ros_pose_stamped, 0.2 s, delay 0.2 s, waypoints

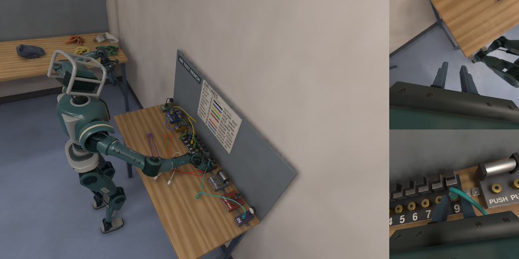R 647 -439 70, 71 -2 -71, -4 -100 -1, 27. L 312 415 283, 19 -22 -96, -73 -68 1, 27. Base. Camera -53 -1132 1344, 44 56 -70, 85 -51 13
right_pose: {position: {x: 0.6471, y: -0.4391, z: 0.0700}, orientation: {x: 0.924, y: -0.018, z: 0.382, w: 0.005}}
right_gripper: {position: 0.0267}
left_pose: {position: {x: 0.3122, y: 0.4155, z: 0.2831}, orientation: {x: 0.907, y: -0.396, z: 0.131, w: 0.062}}
left_gripper: {position: 0.0273}
base: {forward: 0.0000, left: 0.0000, turn_left: 0.000}

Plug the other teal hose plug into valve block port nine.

right_pose: {position: {x: 0.6186, y: -0.4384, z: 0.1001}, orientation: {x: 0.925, y: -0.020, z: 0.380, w: 0.007}}
left_pose: {position: {x: 0.3121, y: 0.4155, z: 0.2831}, orientation: {x: 0.907, y: -0.395, z: 0.132, w: 0.063}}
base: {forward: 0.0001, left: 0.0000, turn_left: 0.000}
